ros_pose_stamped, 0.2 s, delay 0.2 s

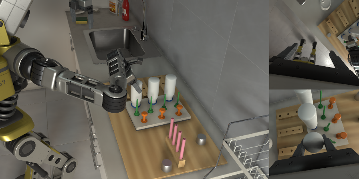R 440 -369 145, 43 -28 -86, -54 -84 0, 55. L 401 -50 396, 0 0 -100, 0 -100 0, 110. Base. Camera -454 -1072 949, 63 51 -58, 64 -77 2
right_pose: {position: {x: 0.4403, y: -0.3687, z: 0.1448}, orientation: {x: 0.925, y: -0.270, z: 0.255, w: 0.075}}
right_gripper: {position: 0.0546}
left_pose: {position: {x: 0.4006, y: -0.0498, z: 0.3963}, orientation: {x: 1.000, y: 0.000, z: 0.000, w: 0.000}}
left_gripper: {position: 0.1100}
base: {forward: 0.0000, left: 0.0000, turn_left: 0.000}

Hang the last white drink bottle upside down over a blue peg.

right_pose: {position: {x: 0.4403, y: -0.3687, z: 0.1459}, orientation: {x: 0.926, y: -0.270, z: 0.255, w: 0.075}}
right_gripper: {position: 0.0746}
left_pose: {position: {x: 0.4007, y: -0.0496, z: 0.3962}, orientation: {x: 1.000, y: 0.000, z: 0.000, w: 0.000}}
